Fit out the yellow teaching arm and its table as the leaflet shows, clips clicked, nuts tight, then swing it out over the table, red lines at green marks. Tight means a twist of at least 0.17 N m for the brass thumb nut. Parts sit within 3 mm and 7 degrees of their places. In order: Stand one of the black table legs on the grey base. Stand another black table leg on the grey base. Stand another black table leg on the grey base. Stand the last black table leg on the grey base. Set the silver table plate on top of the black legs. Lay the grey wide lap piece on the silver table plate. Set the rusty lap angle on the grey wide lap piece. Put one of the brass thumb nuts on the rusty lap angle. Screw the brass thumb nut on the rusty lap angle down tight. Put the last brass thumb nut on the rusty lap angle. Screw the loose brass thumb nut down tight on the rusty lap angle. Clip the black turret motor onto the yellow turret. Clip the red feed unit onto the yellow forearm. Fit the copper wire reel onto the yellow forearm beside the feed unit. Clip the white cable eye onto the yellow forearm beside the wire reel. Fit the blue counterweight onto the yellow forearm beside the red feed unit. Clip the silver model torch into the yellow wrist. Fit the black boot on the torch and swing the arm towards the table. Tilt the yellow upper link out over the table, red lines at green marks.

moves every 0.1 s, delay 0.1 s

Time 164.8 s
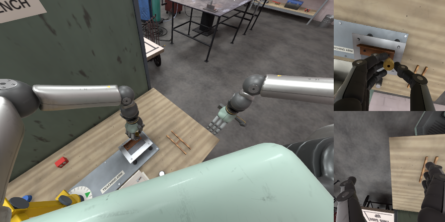C557 R576657334503599516430514430126t500414638i523585640m500585640r477584640e630553289 L454668321495600494564507576019t500518645i523488645m500481647r477488646e401560295

L499502498501500500500
L498507496503500500500m500509497
L497510496504500500500t500495498m500510497
L498510497t500494498r500501500
L499508498
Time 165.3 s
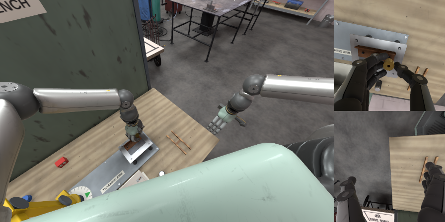C557 R576657334503599516430514430126t500414638i523585640m500585640r477584640e630553289 L453672321495600498564505576019t500518645i523488645m500481647r477488646e400562294

L500505498t500493498
L500503499
L499503499t500494498
L499503499m500509497
L499502499t500495498
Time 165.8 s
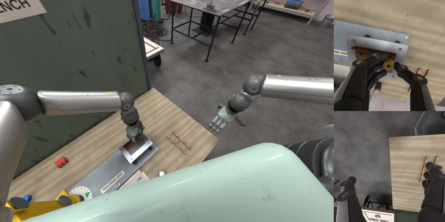C557 R576657334503599516430514430126t500414638i523585640m500585640r477584640e630553289 L453675321495600498564504576019t500518645i523488645m500481647r477489645e401564294

L499502498500505499500
L500500498500515499500r500499500
L500500498500529500500
L500500497501544500500t500494498m500510497r500501500
L500500497501554500500t500493498i500501500m500511497e506482505
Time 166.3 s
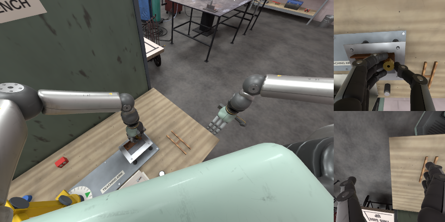C557 R576657334503599516430514430126t500414638i523585640m500585640r477584640e630553289 L454675321495600499586504551019t500518645i523488645m500481647r477488646e402563295

L499500497500556500500t500492498
L499500497500557500500
L499500497500557500500t500494498m500510497
Re499499502 L498500497500554499500t500496498i500499500m500510497r500499500e500492500
Re499500502 L498500498500549499500t500497499m500508497r500498500e496497498
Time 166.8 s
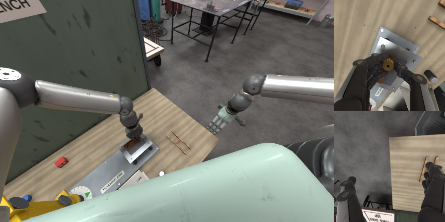C557 R576657334503599516430514430126t500414638i523585640m500585640r477584640e630553289 L453675320497600504587505450019t500517645i523489645m500480648r477489645e405553297

L498500498501537499500t500498499i500498501m500508498
L499500498501518500500t500497499
L500500498500504500500t500495498i500501500m500511497r500501500
Lt500493498
Lm500512496
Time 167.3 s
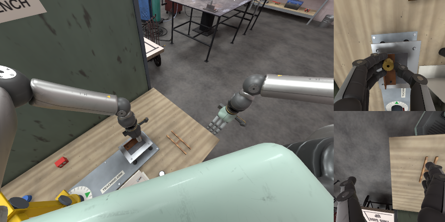C557 R576657334503599516430514430126t500414638i523585640m500585640r477584640e630553289 L453675320499600505558505418019t500517645i523487646m500480647r477488645e404551296

Lt500494498m500510497
Lt500495498
Lt500496499
Li500499500m500509497
Lr500499500
Lt500497499
hold
L499499499499500500500t500498499m500505499
L499497501497500499500t500499500m500500501r500501500
L499496501496500498500t500501500m500499500r500499500
L498496501i500499500
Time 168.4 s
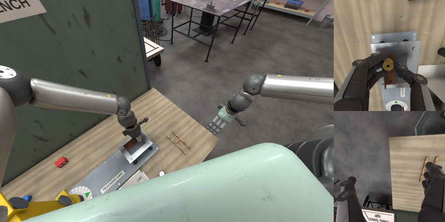C557 R576657334503599516430514430126t500414638i523585640m500585640r477584640e630553289 L453675320500600503558502418020t500517645i523487646m500479648r477488645e404551296

L498498501500493500500t500501500i500498500m500499499
L499499500500480500500t500501500i500498500m500498500r500498500
L499499499500466500500t500504499i500494500m500495500r500495500
L499499499500454501500t500509499i500490501m500493500r500490501
L499500499500449501500t500509499i500491501m500495500r500490501
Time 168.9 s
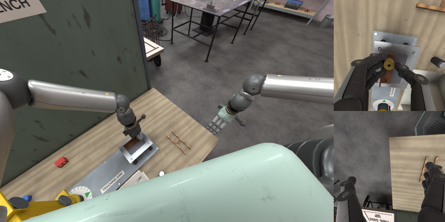C557 R576657334503599516430514430126t500414638i523585640m500585640r477584640e630553289 L453674321501600501579500439026t500521646i523485646m500477647r477486645e401553295

L500499499500446500500t500505500m500499500
L499499498500447500500t500501500i500497500m500501499
L499500498500447500500m500502499r500498500
L500500498500446500500t500499500
L500499498500446500500m500501500
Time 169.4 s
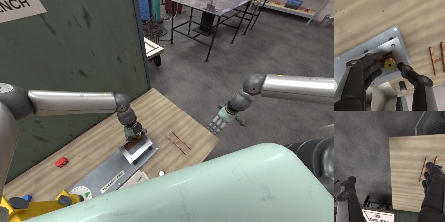C557 R576657334503599516430514430126t500414638i523585640m500585640r477584640e630553289 L453674321499600501594500533036t500528645i523476647m500474647r477476646e397562293

L500499499500447500500e499512497
L500500499499446500500
L499500499499447500500
L499500499500447500500
L500499498500446500500
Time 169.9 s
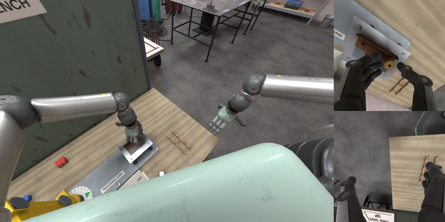C557 R576657334503599516430514430126t500414638i523585640m500585640r477584640e630553289 L453674320500600500521501598035t500527645i523475647m500475647r477475646e395570290

L500499498500447501500e500510497
L500499499499446501500e502500501
L500499500500446500500
L500499500500447500500e499499500
L499500498500447500500e500498501
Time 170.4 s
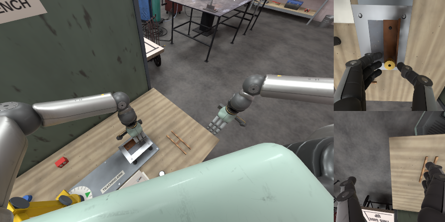C557 R576657334503599516430514430126t500414638i523585640m500585640r477584640e630553289 L453674321500600499427500568035t500527645i523475647m500475647r477475646e394575288

L499499500500447500500
L499500499499447500500e499501499
L499500499500446500500
L500498500500447500500e499498500
L499499498500445500500e500499500
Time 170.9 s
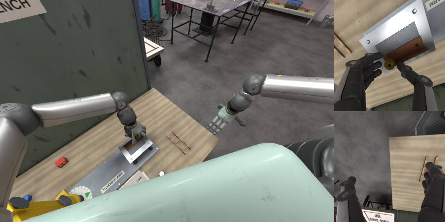C557 R576657334503599516430514430126t500414638i523585640m500585640r477584640e630553289 L453674321501600500403501475035t500527645i523475647m500475647r477475646e394575288

L499499499500446500500e499503498
L499500498500446500500e500501500
L499499499500447500500
L500499499500451499500e500506498
L499500499500459499500
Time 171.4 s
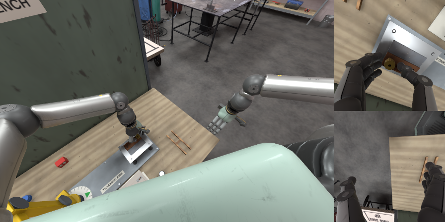C557 R576657334503599516430514430126t500414638i523585640m500585640r477584640e630553289 L453674321501600501471501404035t500527645i523475647m500475647r477475646e393576287

L499499499500473500500
L499499498500489500500
hold
L499500499500500500500
hold
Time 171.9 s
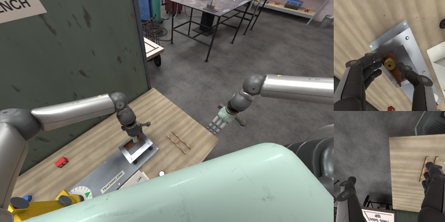C557 R576657334503599516430514430126t500414638i523585640m500585640r477584640e630553289 L453674321501600501513501401035t500527645i523475647m500475647r477475646e393578286

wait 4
L500500498500500501500t500496500i500503500m500503500r500503500
L499501497t500493500i500507500m500507500r500507500
L499501497500500501500t500490500m500510500r500510500
Lt500495500i500505500m500505500r500505500
Lt500495500i500505500r500505500
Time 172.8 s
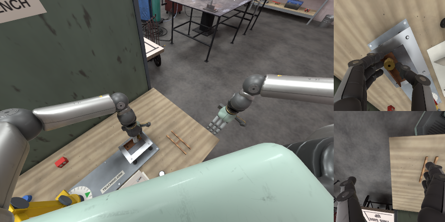C557 R576657334503599516430514430126t500414638i523585640m500585640r477584640e630553289 L453675320500600501513501401023t500521645i523480647m500481647r477481647e393578286

L500499498500502500500t500495498i500502499m500504498r500501499
L500500498500514500500t500489495i500504498m500507497r500504498
L499500499500529500500t500484493i500506497m500511496r500506497
L499499499500542500500t500486494r500505498
L499499500501551500500i500504499m500513496r500504499e502486506
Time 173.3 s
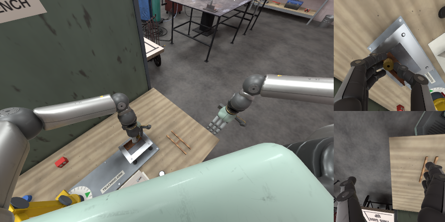C557 R576657334503599516430514430126t500414638i523585640m500585640r477584640e630553289 L453675320499600500491500400018t500517644i523487645m500480647r477487645e394577287

L499499500501556500500
L499499500500557500500m500514496
L499499499500555500500t500487495i500501500r500501500e504487506
L500499499500557500500
L500499499500556500500e506485507
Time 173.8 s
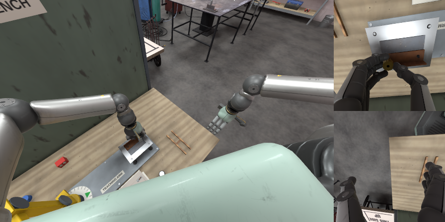C557 R576657334503599516430514430126t500414638i523585640m500585640r477584640e630553289 L453675320500600501410501456018t500516644i523491644m500480647r477491644e395570289

L500499499500556500500
L500499499500557500500
L500499498500556500500i500501500m500516495r500501500e508484507
L500500498501555500500
L500500498501556500500
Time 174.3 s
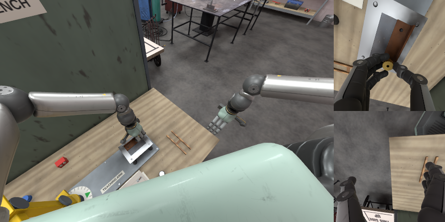C557 R576657334503599516430514430126t500414638i523585640m500585640r477584640e630553289 L453675321501600501418500558018t500515644i523491644m500480647r477492644e398562293

L499499498500556500500
L499499498500557500500e505493503
L499500498501557500500e502500501
L500500498501556500500t500489495e504499502
L499499498500556500500t500489496e502501501
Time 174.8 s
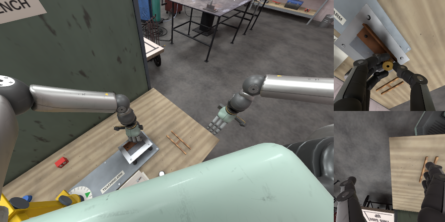C557 R576657334503599516430514430126t500414638i523585640m500585640r477584640e630553289 L453675321501600500512500599018t500515644i523492644m500480647r477492644e400557295

L499500498500556500500e499504499
L499500498501556500500e502500501
L499499499501556500500i500499501m500514496r500499501e502500501
L499499498501556499500e500500500
L499500498501556499500t500489496e500501500
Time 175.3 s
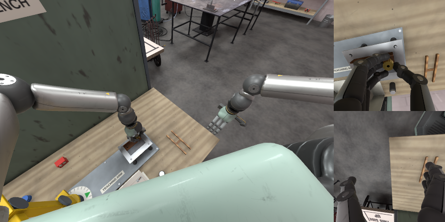C557 R576656334503599516430514430126t500414638i523585640m500585640r477584640e630553289 L453675321500600499593500537018t500516644i523492644m500480647r477492644e401556295

L499500498501557500500t500490496
L499499498500555500500t500491497i500499500m500513496r500499500
L499499499500548500500t500492497
L499500499500535500500
L498500499500520499500i500499500m500512496r500499500
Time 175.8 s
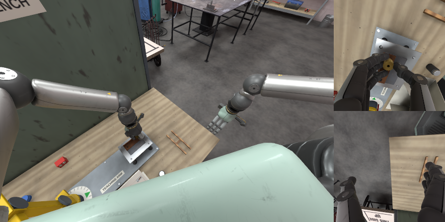C557 R576656334503599516430514430126t500414638i523585640m500585640r477584640e630553289 L453674320499600500581501441018t500517645i523490645m500480647r477491644e404552297

L499499499
hold
L499500499500500500500t500490496m500513496
Li500501500r500501500
Lt500492497m500510497
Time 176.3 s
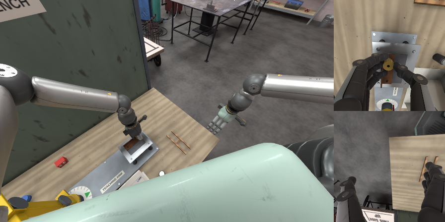C557 R576656334503599516430514430126t500414638i523585640m500585640r477584640e630553289 L453674320500600500569500428018t500517645i523489645m500481647r477490645e405551297

L499499499t500497499m500504499
Lt500501500i500499500m500499500r500499500
L498498500i500498500r500498500
L498498500501498500500t500501500m500499500
L498499500500486500500i500498500m500499500r500498500
L499499499500471500500t500502499i500496500m500497500r500496500
L499499499500458500500t500506500i500491501m500494500r500490501
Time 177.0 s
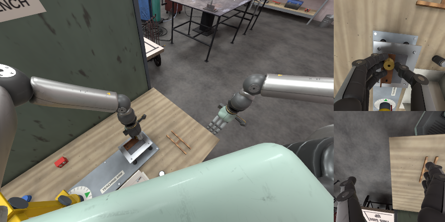C557 R576656334503599516430514430126t500414638i523585640m500585640r477584640e630553289 L453674321500600500575500434023t500520645i523488645m500479647r477489645e404551297

L499499499500449500500t500508500i500489502r500489502
L499500498500445500500t500508500m500497500r500491502
L500500498500443500500t500503500i500494501m500500499r500494501
L500499498499443500500
L500499498499444500500t500499500
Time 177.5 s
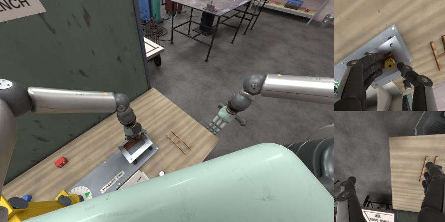C557 R576656334503599516430514430126t500414638i523585640m500585640r477584640e631553288 L453674320500600500597500524036t500528645i523477646m500474647r477477646e398560293

L499500498500444500500
L500500499500444501500e498513496
L500499499500444500500
L500499499500444500500
L499500498499444500500
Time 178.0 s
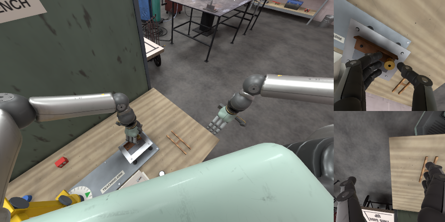C557 R576657334503599516430514430126t500414638i523585640m500585640r477584640e630553289 L453675320501600500526500596035t500527645i523475646m500475646r477475647e395568290

L500499499499444500500
L500499499500443500500
L500499499500443500500e501508498
L500500499500444500500e502498502
L500500499500443500500e503499502
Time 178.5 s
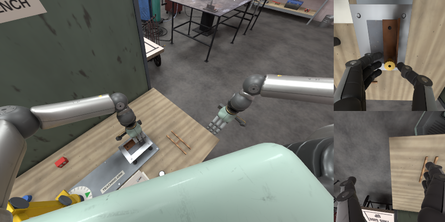C557 R576657334503599516430514430126t500414638i523585640m500585640r477584640e630553289 L453675320501600501428500569035t500527645i523475646m500475646r477475647e393576287

L500499499499443500500e503499502
L499499499499444500500e503500502
L499499499500444500500e502499502
L499499499500444500500e502501501
L499499499500443500500e502498502
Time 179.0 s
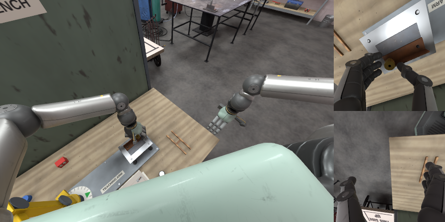C557 R576657334503599516430514430126t500414638i523585640m500585640r477584640e630553289 L453675321500600501405500470035t500527645i523475646m500475646r477475647e394575287

L499500499500444500500e502498502
L499499499500444500500e502498502
L499499499500444500500t500498500i500501500m500501500r500502500
L499500498500452500500t500494500i500505500m500504500r500505500
L499501497500465500500t500491500i500508500m500508500r500508500e499507497
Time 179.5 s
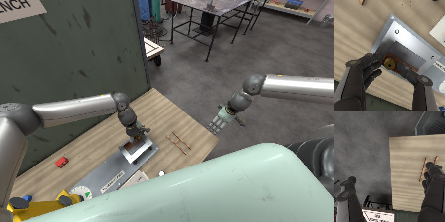C557 R576657334503599516430514430126t500414638i523585640m500585640r477584640e630553289 L453675321499600501481501402034t500527645i523475646m500475646r477475647e394575288

L499500497500480500500t500495500i500505500m500510500r500505500
Lt500495500i500505500m500504500r500505500
Lt500499500i500501500m500499500r500501500
Lt500493498i500503499m500503499r500503499
L500500499500502499500t500487495i500505498m500507498r500505498
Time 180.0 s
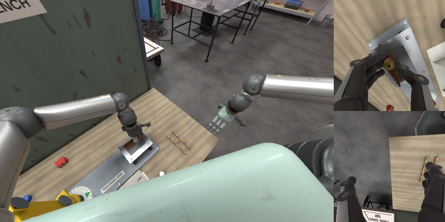C557 R576657334503599516430514430126t500414638i523585640m500585640r477584640e630553289 L453675320499600500515501401022t500520645i523483647m500480647r477483647e394577287

L500500499500514499500t500484493i500507497m500510497r500507497
L499499499501529500500
L499499500501542500500t500486494i500504499m500512496r500504499
L499499500500552500500t500490496i500501500r500501500e502486506
L499499500500556500500t500492497i500499501m500511497r500499501
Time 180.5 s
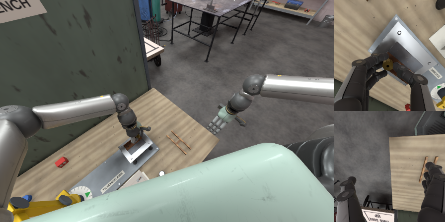C557 R576657334503599516430514430126t500414638i523585640m500585640r477584640e630553289 L453675320500600501475501403019t500516644i523490644m500479647r477490644e394575287

L499499499500557500500t500490496i500500501m500512496r500500501
L499499499500558500500t500488495i500501500m500513496r500501500e505484507
L500499499501557500500t500487495i500502499r500502499
L500499499501556500500t500486495i500502499m500514496r500502499
L500499499500556500500e507485507
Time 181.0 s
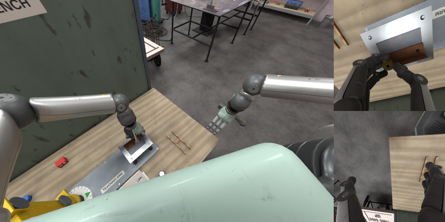C557 R576657334503599516430514430126t500414638i523585640m500585640r477584640e630553289 L453675321500600501403500476019t500516644i523490644m500479647r477491644e395567290

L500499499500557500500t500487495m500515495
L500500498500556500500i500501500m500516495r500501500
L500500498500556500500t500489495m500515495e510485507
L500500498500557500500t500490496i500500501r500500501
L500500498501557500500t500491497i500499501m500513497r500499501e507492504
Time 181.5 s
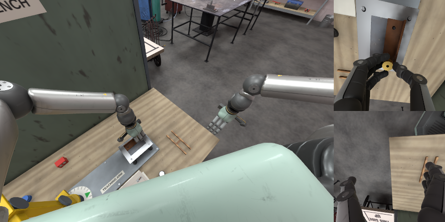C557 R576657334503599516430514430126t500414638i523585640m500585640r477584640e630553288 L453675321501600500433500574018t500515644i523492644m500479647r477492644e399559294

L499499498501556500500e502497501
L499500498500556500500t500492497i500499500m500511497r500499500e502501501
L499500498500557500500t500493497i500498500m500510497r500498500e502504501
L500500498501557500500t500494498i500497501m500509498r500497501e502501501
L500500498501557500500t500494498m500510497e501501500
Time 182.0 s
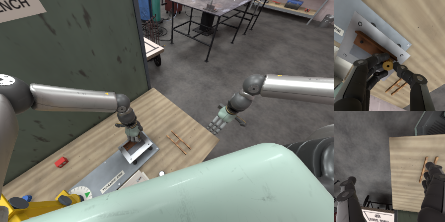C557 R576657334503599516430514430126t500414638i523585640m500585640r477584640e630553288 L453675321501600499533500594019t500516645i523491644m500480647r477491644e401556295

L499500498500557500500m500511497e501505500
L499500498500556499500t500493497
L499500498501556499500m500510497e500501500
L499499498501557500500e502501501
L498500498501557500500e502502501
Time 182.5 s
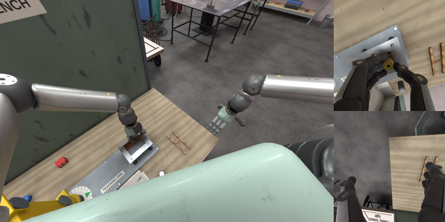C557 R576657334503599516430514430126t500414638i523585640m500585640r477584640e630553289 L453675321500600499599500516019t500517645i523488645m500480647r477489645e401557295

L499500498501555500500t500491497i500501500m500510497r500501500
L499499498500547499500t500490497m500511497
L499500499500537499500i500502499r500502499
L499500499500521500500
Lt500492497i500500499m500509497r500500499
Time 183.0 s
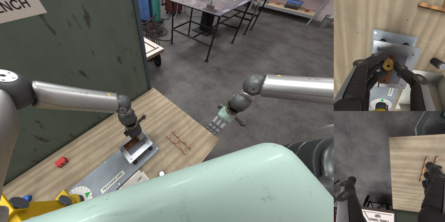C557 R576657334503599516430514430126t500414638i523585640m500585640r477584640e630553289 L453675320500600500572500431019t500517645i523489645m500480647r477490645e403554296

Lt500494498i500498501m500508498r500498501
Li500498501m500509497r500498501
Lt500495499i500499501m500508498r500499501
L499499500t500498499i500501499m500503499r500501499
L498499500t500500499m500499500
L498499500t500500499i500500499r500500499
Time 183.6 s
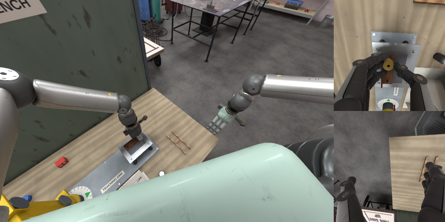C557 R576657334503599516430514430126t500414638i523585640m500585640r477584640e630553289 L453675320499600500568500427020t500517645i523489645m500480647r477489645e404553297

L498499500501498500500t500500499i500499500m500499500r500499500
L498499500501486500500t500500499i500498500m500498500r500498500
L499499499500471500500t500502500i500496500m500496500r500496500
L499499499500458500500t500506500i500491501m500494500r500491501
L499499499500449500500t500509500i500489502m500495500r500489502
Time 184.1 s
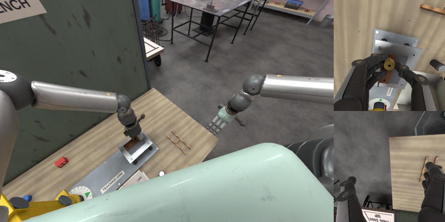C557 R576657334503599516430514430126t500414638i523585640m500585640r477584640e630553289 L453675321499600500583500444025t500520645i523488644m500477647r477488644e402555296

L500499498500445500500t500508500i500491502r500491502
L500499498500443500500t500503500i500494501m500500499r500494501
L499499498500443500500m500502500
L499500498499443500500m500502499r500498500
L500500499499443500500t500499500m500501500
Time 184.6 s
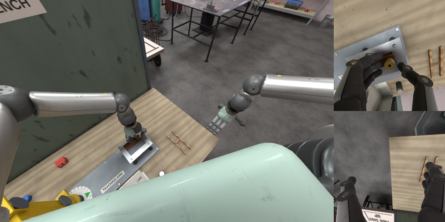C557 R576657334503599516430514430126t500414638i523585640m500585640r477584640e630553289 L453675320500600500591500542037t500528645i523476646m500474647r477476646e397564292

L500500499500443500500e496513495
L500499498500444500500
L500499498500443500500
L500499499500443500500
L500499499500444500500
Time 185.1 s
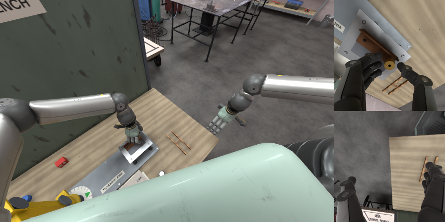C557 R576657334503599516430514430126t500414638i523585640m500585640r477584640e630553289 L453675320501600500505500600035t500527645i523475646m500475647r477475646e394572288

L500499499500444500500e501510497
L500500499499444500500e503500502
L500500499499444500500e502499502
L500499499500444500500e502498502
L500499499500444500500e502500501
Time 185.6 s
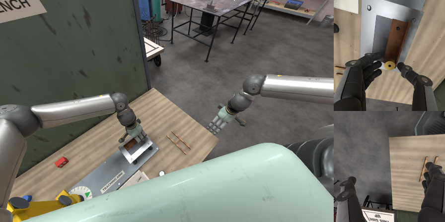C557 R576657334503599516430514430126t500414638i523585640m500585640r477584640e630553289 L453675320501600500414500552035t500527645i523475646m500475647r477475646e393575287

L499499499500444500500e503499502
L499500499499443500500
L499499500500443500500e502499502
L499500499500442500500e502499502
L500499499500443500500e502497502
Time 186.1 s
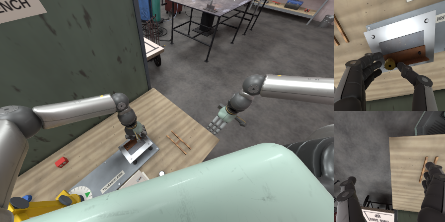C557 R576657334503599516430514430126t500414638i523585640m500585640r477584640e630553289 L453675321500600501414500450035t500527645i523475646m500475647r477475646e394575287

L499499499500444500500e501501500
L498499499500445500500t500498500i500501500m500502500r500501500
L498500497500452500500t500494500i500505500m500506500r500505500
L499501497500463500500t500491500i500508500m500509500r500508500e499507497
L500500497500479500500t500494500i500504500m500505500r500504500
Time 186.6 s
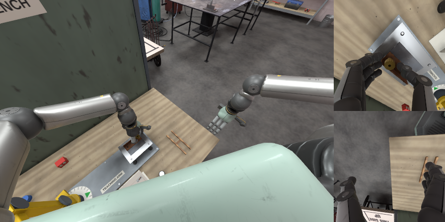C557 R576657334503599516430514430126t500414638i523585640m500585640r477584640e630553289 L453675321499600501498501400031t500526645i523477646m500477647r477477646e394578286

Lt500494500i500504500m500506500r500505500
Lt500499499i500499500m500502499r500499500
Lt500493497i500503499m500505498r500503499
L499500499500502499500t500487495i500506498m500508497r500505498
L499499499500514499500t500484493i500508497m500511496r500508497
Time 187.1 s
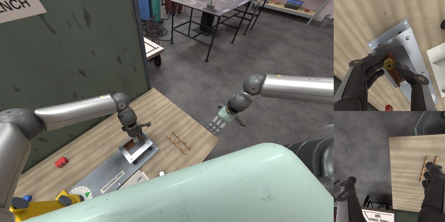C557 R576657334503599516430514430126t500414638i523585640m500585640r477584640e630553289 L453675320499600500516501401021t500519645i523482646m500481647r477482646e394578286

L499499499500529500500t500485494i500506498r500506498
L499499499501543500500i500504499m500513496r500504499
L500499500501552500500m500514496e502486506
L499499500500555500500m500515495
L500499500500557500500t500487495r500501500
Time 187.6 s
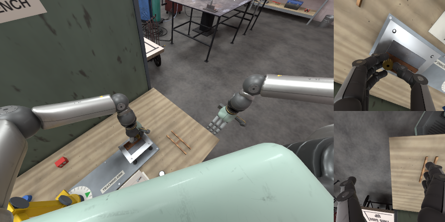C557 R576657334503599516430514430126t500414638i523585640m500585640r477584640e630553289 L453675320500600501457501410019t500516644i523490644m500480647r477490644e394575288

L499499499500556500500e503486506
L499499499500557500500
L500499499500557500500
L500499499500556500500e506483507
L500499499501557499500
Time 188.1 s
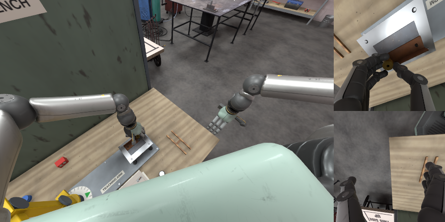C557 R576657334503599516430514430126t500414638i523585640m500585640r477584640e631553289 L453675321500600501400500495019t500516644i523491644m500480647r477491644e395567290

L500499499501556500500
L500499498500556500500e509485507
L500500498500556500500
L499500499501557500500
L500499498501558500500e508491505
